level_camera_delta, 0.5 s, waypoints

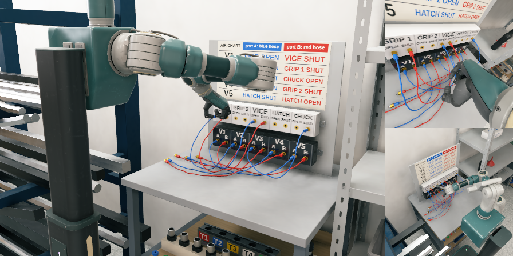R 95 339 1407, -7 96 28, 100 6 4, 11, tips 17 28 106, 18 66 108, 6 43 74, -10 41 66, -22 39 60. Base. Camera 562, 0 26 97, 100 0 0

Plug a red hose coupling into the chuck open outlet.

R344586558502455495501t500500500i500500499m500500500r500500500l500500500 B500500500
